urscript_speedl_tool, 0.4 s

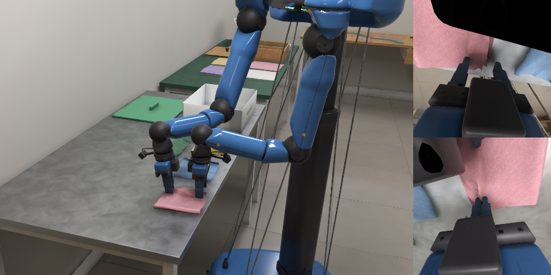R -102 792 1412, 16 99 -1, -22 3 -97, 3. L 11 787 1409, 2 99 12, 16 -12 98, 56. Base. Camera 1612, 2 38 92, 100 -4 0

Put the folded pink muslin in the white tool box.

speedl(in_tool([0.000, 0.000, 0.000, 0.00, 0.00, 0.00]), a=5) # right
rq_move(255) # right
speedl(in_tool([0.006, -0.022, 0.017, -0.01, 0.02, -0.08]), a=5) # left
rq_move(102) # left
set_base([0.000, 0.000, 0.000])
